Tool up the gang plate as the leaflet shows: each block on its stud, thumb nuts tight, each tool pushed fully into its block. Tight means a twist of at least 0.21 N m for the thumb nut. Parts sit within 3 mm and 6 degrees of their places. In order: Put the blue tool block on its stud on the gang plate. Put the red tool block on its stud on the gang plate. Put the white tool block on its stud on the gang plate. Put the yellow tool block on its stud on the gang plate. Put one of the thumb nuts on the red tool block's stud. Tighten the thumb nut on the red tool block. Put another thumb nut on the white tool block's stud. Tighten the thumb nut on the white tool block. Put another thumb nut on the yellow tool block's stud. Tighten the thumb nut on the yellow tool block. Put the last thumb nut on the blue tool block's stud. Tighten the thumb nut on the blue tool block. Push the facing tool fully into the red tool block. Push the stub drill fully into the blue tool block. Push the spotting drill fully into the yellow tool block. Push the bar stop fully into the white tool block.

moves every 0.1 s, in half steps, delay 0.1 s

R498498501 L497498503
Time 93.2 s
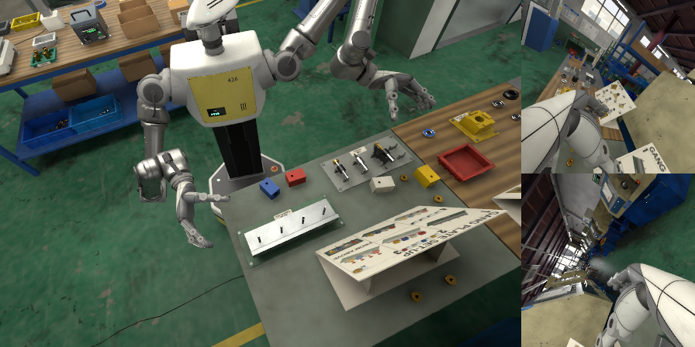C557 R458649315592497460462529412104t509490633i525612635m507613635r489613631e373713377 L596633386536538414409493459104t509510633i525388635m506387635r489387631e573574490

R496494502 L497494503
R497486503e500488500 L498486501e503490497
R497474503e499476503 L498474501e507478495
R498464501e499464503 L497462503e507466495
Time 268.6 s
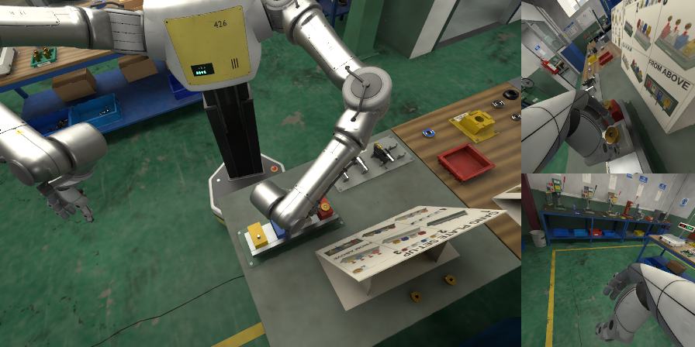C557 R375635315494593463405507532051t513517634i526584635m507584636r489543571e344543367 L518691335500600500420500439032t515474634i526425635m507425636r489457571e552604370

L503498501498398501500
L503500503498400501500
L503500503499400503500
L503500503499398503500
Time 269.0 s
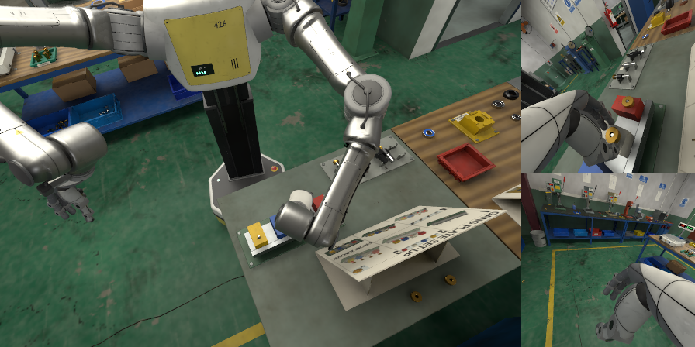C557 R375635315494593463405507532051t513517634i526584635m507584636r489543571e344543367 L518691335501600500484500401032t515474634i526425635m507425636r489457571e555610373

L503500503498398501500
L503500503498398501500
L502498504499398503500
L502498504497398503500
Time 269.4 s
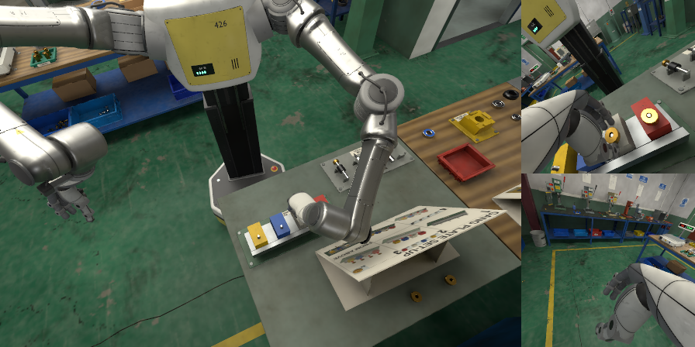C557 R375635315494593463405507532051t513517634i526584635m507584636r489543571e344543367 L518692335501600501556500417032t515474634i526425635m507425636r489457571e566616382

L502498504496402502500
L502498504496416502500
L501498502496436502500t500499500i499502500m500503500
L501502502497464503500t501496501i499505500m500506500
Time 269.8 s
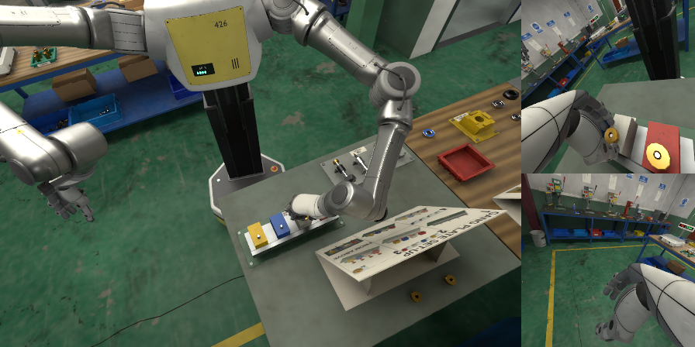C557 R375635316494593463405507532051t513517634i526584635m507584636r489543571e344543367 L519691335501600501596499473032t515474634i526425635m507425636r489457571e580618395

L499506503i500505500
L498504501498500501500t501496500i500505500m500506500
Lt500499500i500505500m500501500
Lt500498499i500501500m500502499
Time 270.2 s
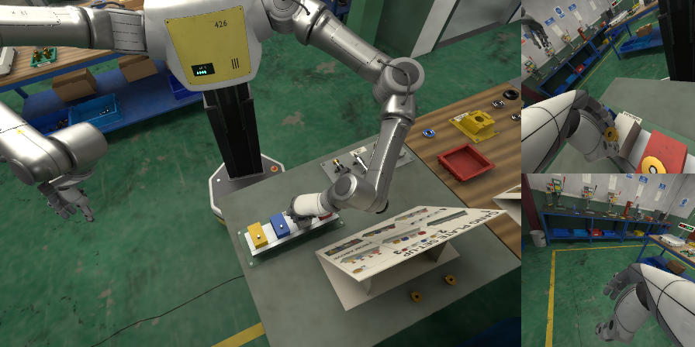C557 R375635315494593463405507532051t513517634i526584635m507584636r489543571e344543367 L518692335500600501599500489025t515471635i526430636m507431636r489457571e583619399

Lt501491498i499503499m500504498r500500499
Lt502485496i499505498m500507497r500500497
Lt501486497i499506498
L501498502500506500500t501486497r500500497
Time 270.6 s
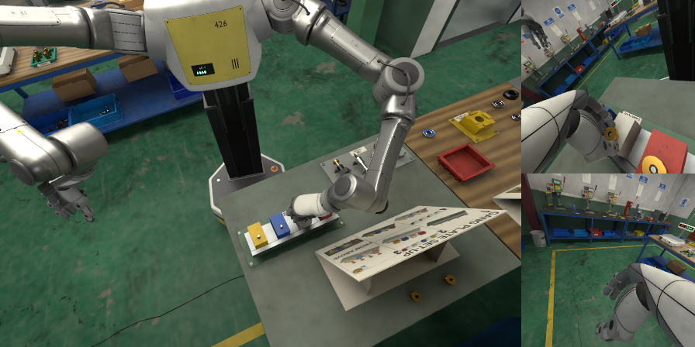C557 R375635315494593463405507532051t513517634i526584635m507584636r489543571e344543367 L518692335500600500599500488022t515470634i525431635m507431635r489457569e583619399

L500498504500528500500t501487497i499507498r500500497
L500498504500554500500t501487496m499507497r500500497
L499498503499578498500t501486496r500499497
L499500503499594498500t501485496i499508498m500508497r500499497
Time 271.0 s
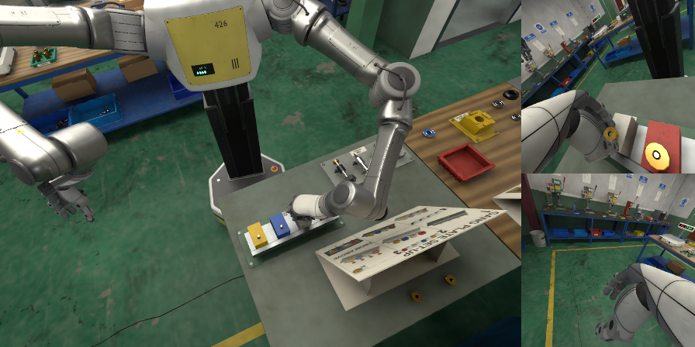C557 R375635315494593463405507532051t513517634i526584635m507584636r489543571e344543367 L519693335500600500592500462022t515469634i526431635m506432635r489457565e579619395

L499498503499602498500t501483495i499509497m500509497r500499497
L499498503501604497500t501483495r500499497
L499498503501604497500t501483495
L499498503501604497500t501483495m500508497r500499498
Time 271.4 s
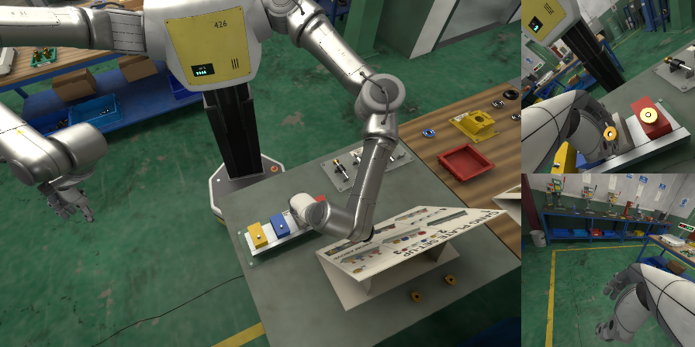C557 R375635315494593463405507532051t513517634i526584635m507584636r489543571e344543367 L518693335499600499542500409021t515469634i526432635m507432635r489455562e566617382

L500498504501602497500t501483495r500498499
L502498504501602497500t501482495
L501498502499604498500t501482495
L501498502499604498500t501482495
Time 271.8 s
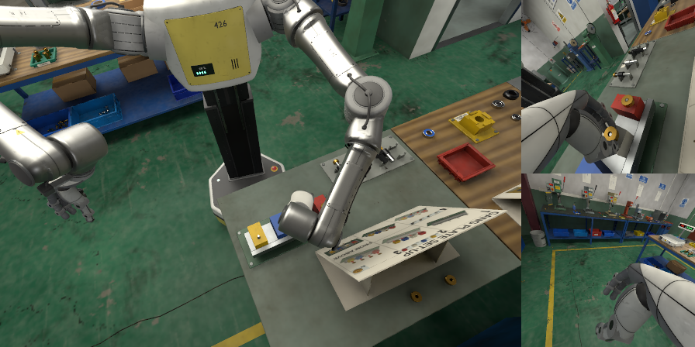C557 R375635315494593463405507532051t513517634i526584635m507584636r489543571e344543367 L518693335499600500469500405021t515469634i526432635m507432635r489453560e555611373

L501498502499604498500t501482495
L501498502499602498500t501482495
L501498502499602498500t501482495
L501498502499604498500t501482495
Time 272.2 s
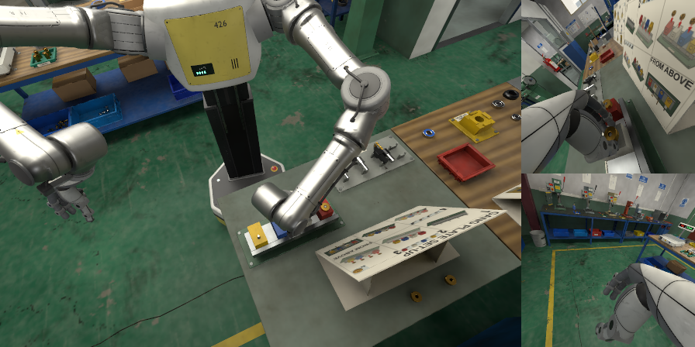C557 R375635315494593463405507532051t513517634i526584635m507584636r489543571e344543367 L518693335500600500412500453021t515469634i526432635m507432635r489453560e552603370

L501498502500602500500t501482495
L502498504500602500500t501483495
L501498502500602500500t501482495
L501498502500602500500t501482495
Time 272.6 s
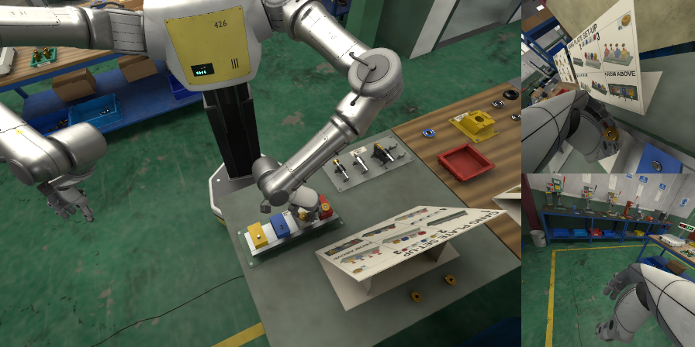C557 R375635315494593463405507532051t513517634i526584635m507584636r489543571e344543367 L518693335500600500404500527021t515469634i526432635m507432635r489453560e555593371

L502498504500602500500t501482495
L502498504500602500500t501482495e543458530
L501498502498600501500t501483495
L501498502499596503500t501483495e543460536
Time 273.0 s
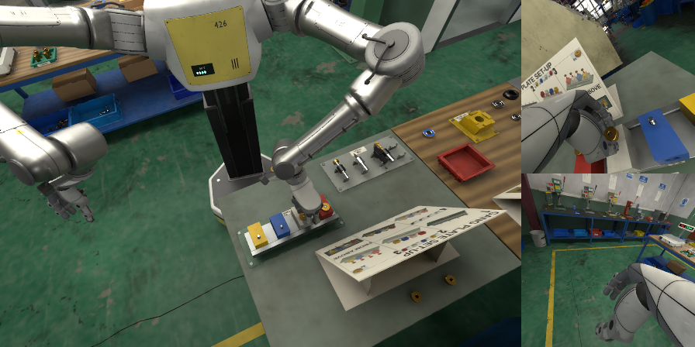C557 R375635315494593463405507532051t513517634i526584635m507584636r489543571e344543367 L518693335501600500450500586021t515469634i526432635m507432635r489453560e563583376

L502498504501582502500t501482495
L502498504501562502500t500488497i499506499m500505498
L501498502501534502500t500497499i500502499m500502499
Lt500501500i500500499m500500499
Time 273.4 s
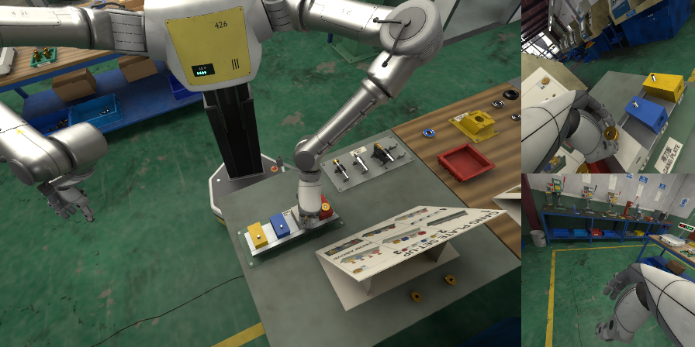C557 R375635315494593463405507532051t513517634i526584635m507584636r489543571e344543367 L519693335501600500502500600021t515469634i526431635m507432635r489453560e570576382

L501498502498500501500t500501500i500499500m500499500
hold
L500494504t500501500i500499500m500499500
L499492503500494500500t500503500i500497500m500497500
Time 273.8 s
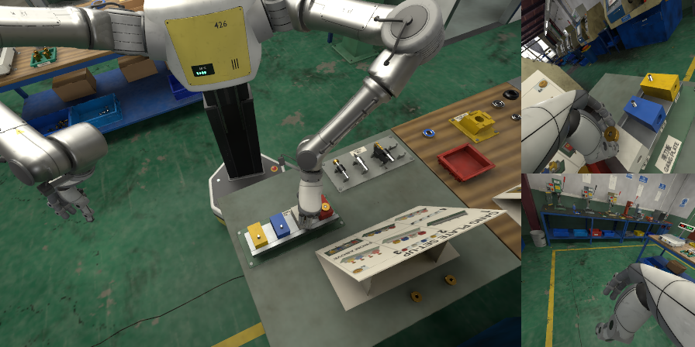C557 R375635315494593463405507532051t513517634i526584635m507584636r489543571e344543367 L519693335500600500504500600025t515471634i526430635m507430635r489453560e571575383

L501494502500472500500t499504500i500496500m500496500
L501496502500446500500t500503500e478518479
L499498503500422500500t500501500m500497500r500502505
L498498501500404500500r500501505
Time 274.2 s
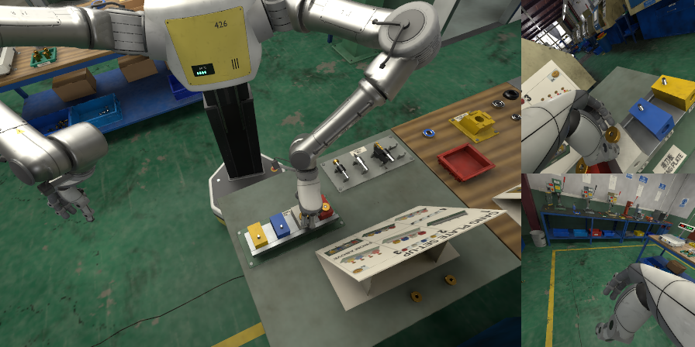C557 R375635316494593463405507532051t513517634i526584635m507584636r489543571e344543367 L519691335500600500469500595033t514474634i526426635m507426636r489454561e568578380

L499500503500398500500r500501506
L501500502499396498500r500501505e445544460
L501500502501396497500r500502505
L499500503502396499500r500502504
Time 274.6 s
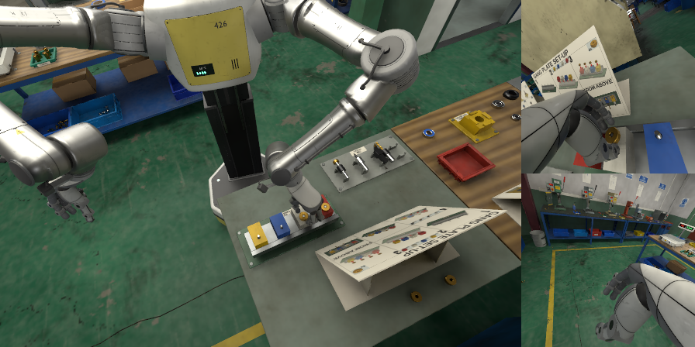C557 R375635315494593463405507532051t513517634i526584635m507584636r489543571e344543367 L519692335500600499417500556033t514474634i526425635m507425635r489455568e561585374

L499500503502396499500i499499500
L501500502500398500500
L501500502500398500500
L502500504500396500500
